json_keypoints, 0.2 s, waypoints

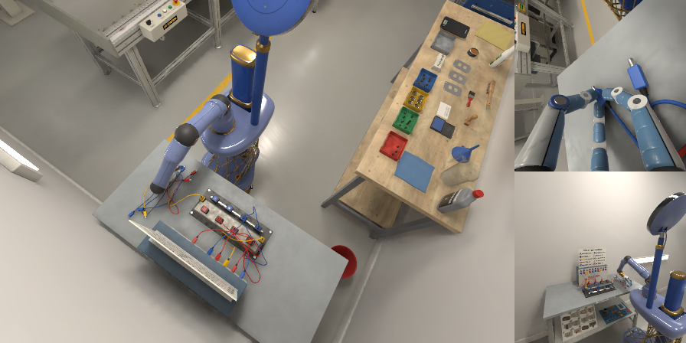R 412 -96 17, -63 -39 -67, 57 35 -74, 11, tips 0 -14 147, 12 5 147, -13 5 147. Base. Camera 665 532 1315, -35 -15 -92, -54 84 7
{"arm": {"points": [487.1, -48.6, 97.4, 402.8, -101.4, 28.4, 420.7, -90.4, 5.2], "thumb": [0.0, -13.8, 146.7], "index": [12.3, 4.9, 147.1], "middle": [-12.8, 5.3, 147.0]}, "base": [0.0, 0.0, 0.000]}

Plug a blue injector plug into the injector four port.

{"arm": {"points": [487.6, -29.9, 145.3, 412.1, -88.0, 71.6, 424.8, -82.6, 57.1], "thumb": [0.0, -13.1, 146.8], "index": [0.0, 2.8, 141.4], "middle": [-0.2, 3.0, 141.4]}, "base": [0.1, 0.3, 0.000]}
